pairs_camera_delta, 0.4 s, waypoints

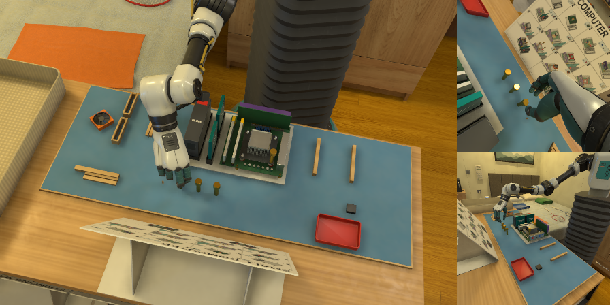R -123 50 1193, -5 55 83, 31 80 -51, 30, tips 15 24 124, 24 69 125, 6 69 125, -10 40 66, -22 39 59. Base. Camera 1113, 5 -55 -83

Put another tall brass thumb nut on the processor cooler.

position x=-2 y=+10 z=+26 grip=-1 thumb thumb_x=+0 thumb_y=+0 thumb_z=+0 index index_x=+0 index_y=+0 index_z=+0 middle middle_x=+0 middle_y=+0 middle_z=+0 ring ring_x=+0 ring_y=+0 ring_z=+0 little little_x=+1 little_y=+0 little_z=-1 | base forward=+0 left=+0 turn_left=+0.0
